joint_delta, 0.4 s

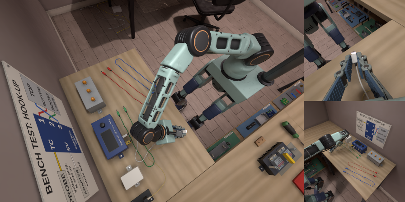R joints 22 69 49 73 -17 92 48, 455 118 64, -66 28 -70, 40 92 -2, 15. Torso joints 345. Camera 682 101 744, -26 -28 -93, -84 54 7

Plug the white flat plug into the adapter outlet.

R557475496547575405583485
